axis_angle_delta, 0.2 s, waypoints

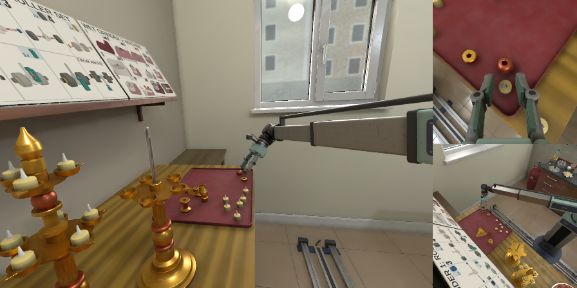R 514 -811 39, 57 48 -67, 65 -76 0, 34. Camera 474 121 403, 19 -95 -25, -98 -18 -6

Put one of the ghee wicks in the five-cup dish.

position: 0.0 0.0 -0.6; rotation: -0.96 0.20 0.18 0.1
